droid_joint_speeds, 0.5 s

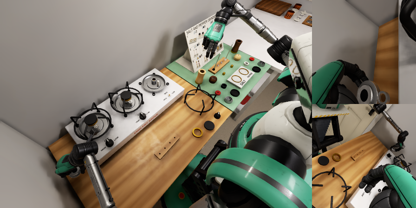R joints 69 64 -43 90 117 -107 -72, 422 -306 313, 0 0 -100, -26 97 0, 41, tips 15 19 125, 24 75 126, 7 75 126, -10 41 66, -21 39 59. L joints 25 57 -23 90 22 -79 49, 502 507 77, -16 20 -97, -78 -62 0, 51, tips 15 -13 124, 24 -79 125, 6 -78 125, -10 -41 58, -21 -39 53. Torso joints 318. Base. Camera 152 379 790, 40 -43 -81, -71 -71 2

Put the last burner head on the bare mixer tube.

[0.00, 0.00, 0.00, 0.00, 0.00, 0.00, 0.00, 0.57, 0.000, 0.000, 0.000, 0.000, 0.000, 0.000, 0.000, 0.000, 0.000, 0.000, 0.000, 0.000, 0.000, 0.000, 0.000, 0.32, 0.10, 0.07, 0.29, 0.23, -0.42, -0.22, 0.63, 0.000, 0.000, 0.000, 0.000, 0.000, 0.000, 0.000, 0.000, 0.000, -0.002, -0.001, -0.001, 0.000, 0.000, 0.000, 0.000, 0.000, 0.000, 0.000]
